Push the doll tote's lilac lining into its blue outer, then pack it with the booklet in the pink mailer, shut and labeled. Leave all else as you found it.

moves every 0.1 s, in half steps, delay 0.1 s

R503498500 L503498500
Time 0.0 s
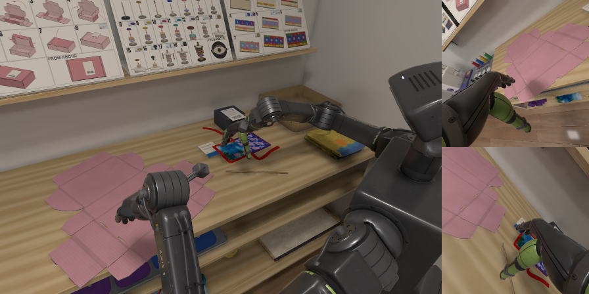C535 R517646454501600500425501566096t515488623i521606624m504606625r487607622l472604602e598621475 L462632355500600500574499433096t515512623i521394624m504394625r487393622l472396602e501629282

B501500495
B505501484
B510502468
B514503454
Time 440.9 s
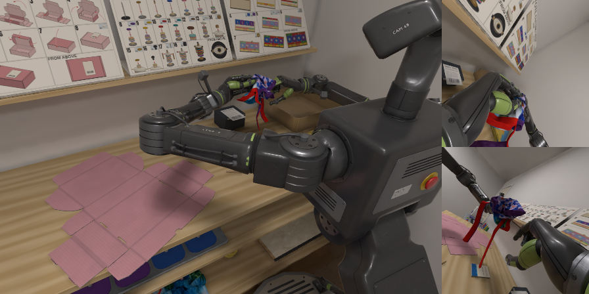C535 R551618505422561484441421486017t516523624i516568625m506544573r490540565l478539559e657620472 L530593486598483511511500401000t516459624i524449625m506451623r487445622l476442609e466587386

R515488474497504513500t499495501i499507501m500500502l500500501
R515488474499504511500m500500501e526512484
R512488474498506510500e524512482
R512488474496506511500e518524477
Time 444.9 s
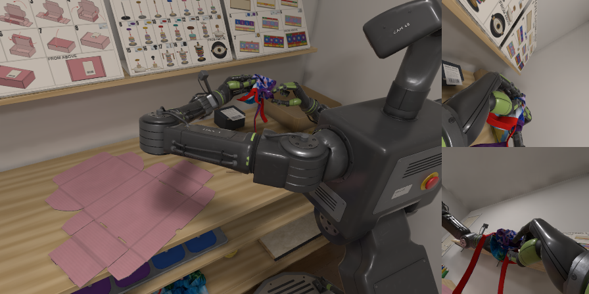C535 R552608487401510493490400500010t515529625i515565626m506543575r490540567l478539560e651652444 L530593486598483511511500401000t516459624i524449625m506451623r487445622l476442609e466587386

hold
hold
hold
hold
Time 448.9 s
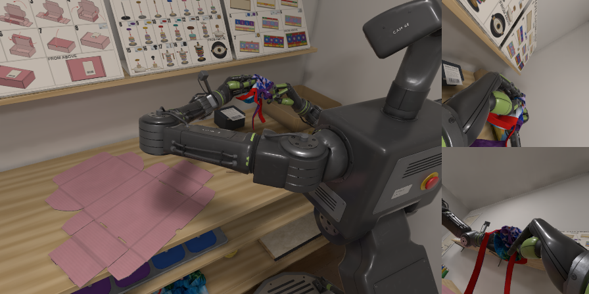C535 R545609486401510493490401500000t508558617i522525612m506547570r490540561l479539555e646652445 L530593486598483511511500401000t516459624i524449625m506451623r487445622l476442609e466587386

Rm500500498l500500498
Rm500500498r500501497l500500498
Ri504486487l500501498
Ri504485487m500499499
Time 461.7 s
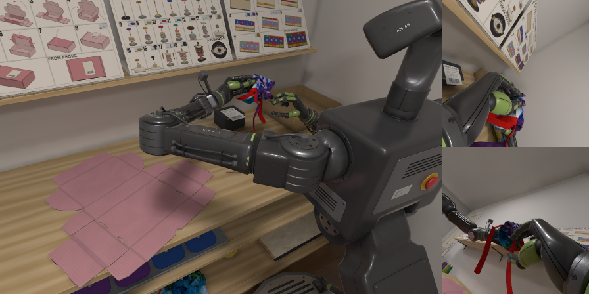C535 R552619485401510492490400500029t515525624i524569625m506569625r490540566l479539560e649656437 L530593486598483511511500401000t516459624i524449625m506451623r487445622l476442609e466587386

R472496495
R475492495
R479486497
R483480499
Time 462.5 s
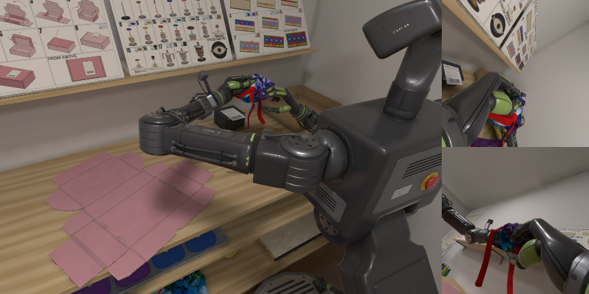C535 R543612484401510492490401500029t515525624i524569625m506569625r490540566l479539560e642655441 L530593486598483511511500401000t516459624i524449625m506451623r487445622l476442609e466587386

R501466502e507486520
R501468502
R502472499
R502480499
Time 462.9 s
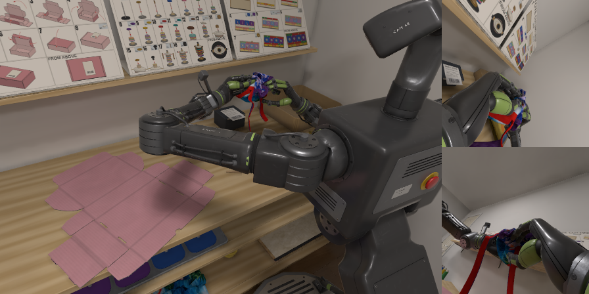C535 R542606485401510493490401500029t515525624i524569625m506569625r490540566l479539560e643653444 L530593486598483511511500401000t516459624i524449625m506451623r487445622l476442609e466587386

R502486499
hold
hold
R504496499
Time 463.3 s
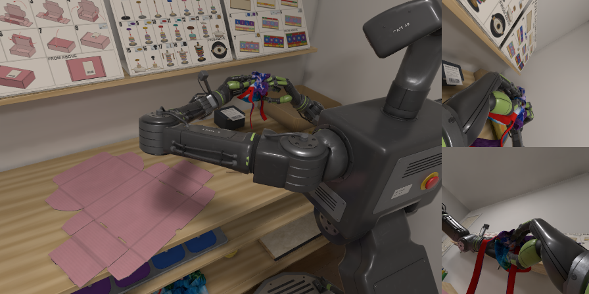C535 R542604485401510493490401500029t515525624i524569625m506569625r490540566l479539560e643652446 L530593486598483511511500401000t516459624i524449625m506451623r487445622l476442609e466587386

hold
R502498499
hold
R502498499
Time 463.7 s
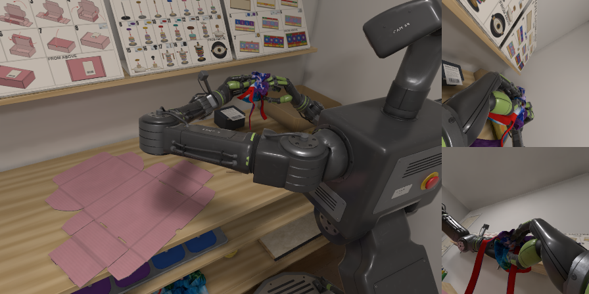C535 R542604485401510493490401500029t515525624i524569625m506569625r490540566l479539560e643652446 L530593486598483511511500401000t516459624i524449625m506451623r487445622l476442609e466587386

hold
hold
hold
hold
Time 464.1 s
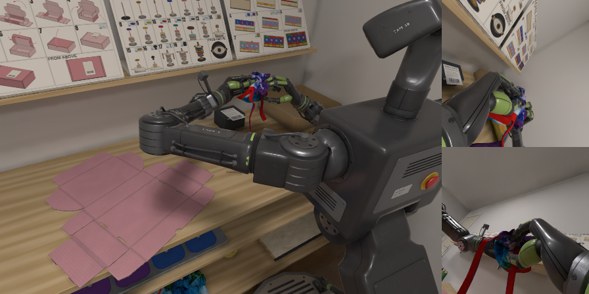C535 R542604485401510493490401500029t515525624i524569625m506569625r490540566l479539560e643652446 L530593486598483511511500401000t516459624i524449625m506451623r487445622l476442609e466587386

hold
hold
hold
hold
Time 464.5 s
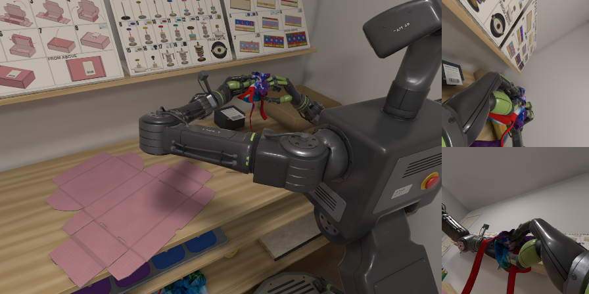C535 R542604485401510493490401500029t515525624i524569625m506569625r490540566l479539560e643652446 L530593486598483511511500401000t516459624i524449625m506451623r487445622l476442609e466587386

hold
hold
hold
hold
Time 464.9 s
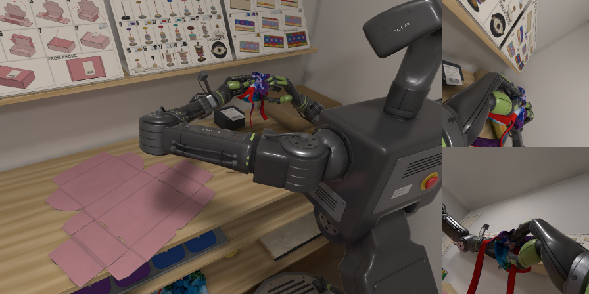C535 R542604485401510493490401500029t515525624i524569625m506569625r490540566l479539560e643652446 L530593486598483511511500401000t516459624i524449625m506451623r487445622l476442609e466587386

hold
hold
hold
hold
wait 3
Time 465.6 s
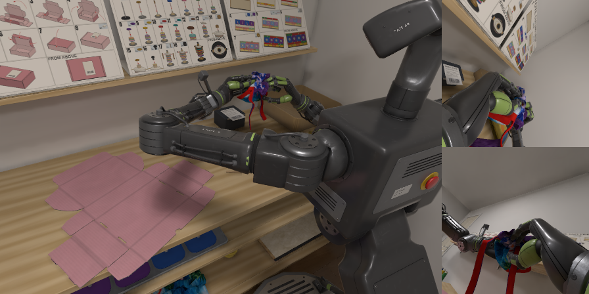C535 R542604485401510493490401500029t515525624i524569625m506569625r490540566l479539560e643652446 L530593486598483511511500401000t516459624i524449625m506451623r487445622l476442609e466587386

hold
hold
hold
hold
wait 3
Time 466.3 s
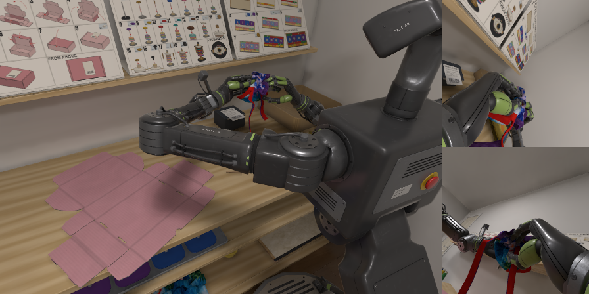C535 R542604485401510493490401500029t515525624i524569625m506569625r490540566l479539560e643652446 L530593486598483511511500401000t516459624i524449625m506451623r487445622l476442609e466587386

hold
hold
hold
hold
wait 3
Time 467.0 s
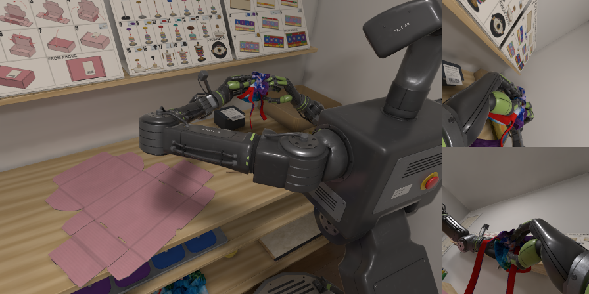C535 R542604485401510493490401500029t515525624i524569625m506569625r490540566l479539560e643652446 L530593486598483511511500401000t516459624i524449625m506451623r487445622l476442609e466587386

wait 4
R500498500
R497496500
R493496498
R490496501
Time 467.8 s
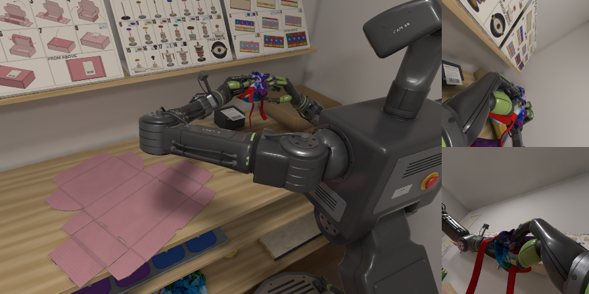C535 R542603485401510493490401500029t515525624i524569625m506569625r490540566l479539560e642652446 L530593486598483511511500401000t516459624i524449625m506451623r487445622l476442609e466587386

R488496502
R489496499
R492496499
R496496498
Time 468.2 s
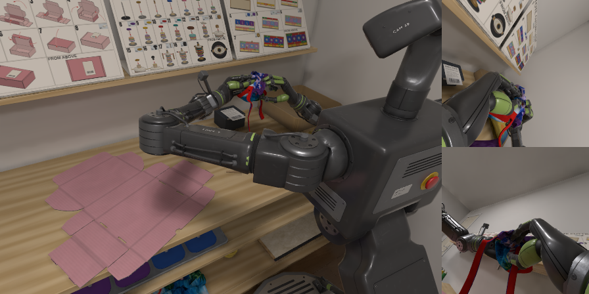C535 R539603485401510493490401500029t515525624i524569625m506569625r490540566l479539560e640651447 L530593486598483511511500401000t516459624i524449625m506451623r487445621l476442609e466587386

R499496498
hold
Ri500501500
Rm501502501
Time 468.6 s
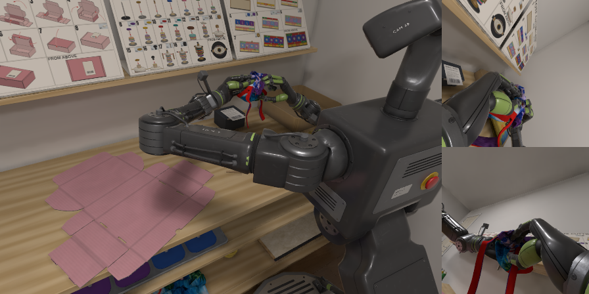C535 R538603485401510493490400500029t515525624i524569625m506568625r490540566l479539560e640651447 L530593486598483511511500401000t516459624i524449625m506451623r487445621l476442609e466587386

hold
hold
Rm500503501
hold
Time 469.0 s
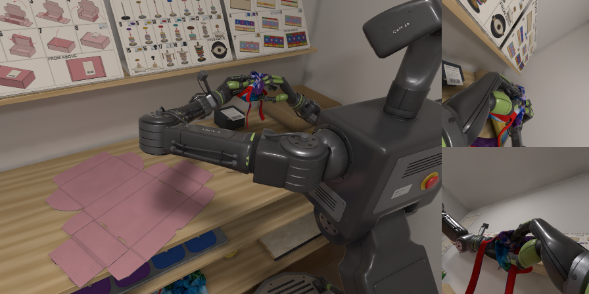C535 R538603485401510493490400500029t515525624i524569625m507568625r490540566l479539560e640651447 L530593486598483511511500401000t516459624i524449625m506451623r487445621l476442609e466587386

hold
Rt500504500i500496500m500497501
Rm500496500
Ri500496500m500496500
